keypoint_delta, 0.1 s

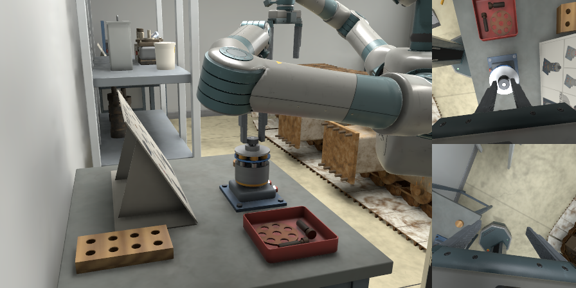R 255 137 1562, 0 100 0, 82 0 58, 128. L 94 298 1016, 0 100 -1, -96 0 -27, 38. Base. Camera 470, 0 30 95, 100 1 0

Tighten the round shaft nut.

R500500500 L501500500503499477493500527 B500500500
